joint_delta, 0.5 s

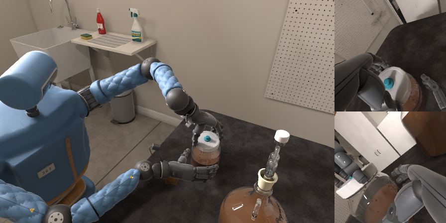R joints 85 -10 -78 66 -5 -35 154, 684 280 74, 21 96 -17, 98 -22 -1, 96, tips 17 -16 121, 30 118 115, 6 113 121, -18 110 119. L joints 139 36 -110 85 77 -95 95, 691 301 159, 2 1 -100, -61 -79 -2, 82, tips 15 -4 124, 29 -101 124, 6 -102 123, -17 -92 121. Torso joints 133. Camera 901 -296 722, -44 69 -57, 85 52 -2

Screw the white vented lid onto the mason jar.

R478664520731545436456500t500479486i502511491m500518487r497520485 L505515479496513505509485t505475499i499518502m500512501r500503500
